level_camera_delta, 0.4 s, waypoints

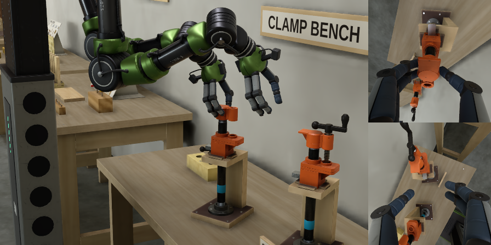R 219 321 1387, 41 91 -11, -56 15 -82, 61, tips 0 -40 146, 12 38 147, -12 38 147. L 116 395 1620, 26 94 -24, 61 3 79, 34, tips 0 26 145, 12 -26 146, -12 -25 146. Base. Camera 736, 0 26 97, 100 0 0

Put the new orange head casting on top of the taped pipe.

R500500500499500500501t500500500i500500500m500500500 L500503500501500501521t500514501i500487501m500486500 B500500500
